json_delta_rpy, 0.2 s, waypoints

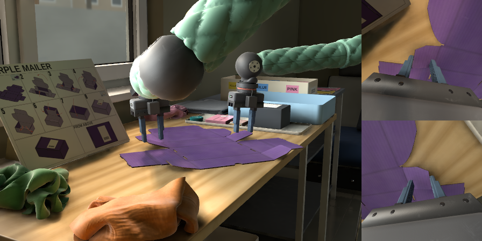R 642 124 35, 1 7 -100, -15 -99 -7, 42. L 687 437 36, -1 -7 -100, -14 -99 7, 42. Base. Camera -462 1002 338, 85 -49 -19, -50 -87 0

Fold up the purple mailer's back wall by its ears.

{"right": {"position": {"x": 0.6, "y": 14.3, "z": 20.8}, "rotation": {"roll": 0.8, "pitch": 0.0, "yaw": 0.1}, "grip": 0.37}, "left": {"position": {"x": -3.0, "y": -15.6, "z": 19.5}, "rotation": {"roll": -0.9, "pitch": 0.3, "yaw": 0.0}, "grip": 0.37}, "base": {"forward": -0.1, "left": -0.1, "turn_left": 0.0}}
